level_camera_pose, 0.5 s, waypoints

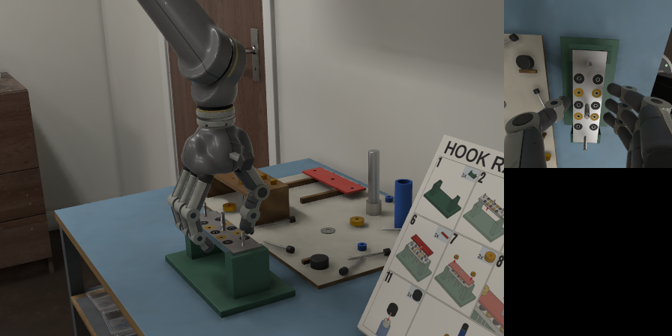R -70 449 1084, 0 100 0, -89 0 -46, 62, tips 0 -44 176, 30 41 178, 0 41 178, -30 41 178. Base. Camera 540, -2 31 95, 100 5 0
R482612521500600500411500454062t500500500i500500500m500500500r500500500 B500500500

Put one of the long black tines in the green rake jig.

R482605521500600500411500455063m500501500
